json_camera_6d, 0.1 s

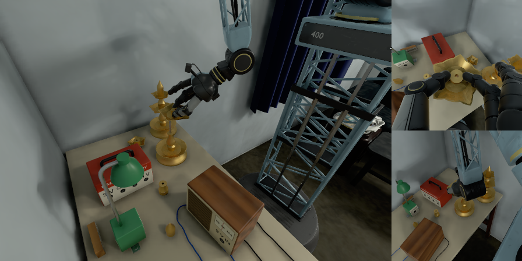R -69 -82 711, -75 54 38, -8 -64 76, 25, tips 0 -26 176, 30 94 176, 0 23 177, -30 96 176. Camera 1415, 4 -79 -61
{"arm": {"position": [-0.069, -0.082, 0.711], "rotation": [-0.652, -0.543, -0.529, -0.080, -0.645, 0.760], "gripper": 0.025, "thumb": [0.000, -0.026, 0.176], "index": [0.030, 0.094, 0.176], "middle": [0.000, 0.023, 0.177], "ring": [-0.030, 0.096, 0.176]}}

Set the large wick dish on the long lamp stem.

{"arm": {"position": [-0.088, -0.098, 0.733], "rotation": [-0.651, -0.537, -0.536, -0.095, -0.644, 0.759], "gripper": 0.010, "thumb": [0.000, -0.012, 0.171], "index": [0.030, 0.094, 0.176], "middle": [0.000, 0.003, 0.171], "ring": [-0.030, 0.096, 0.176]}}
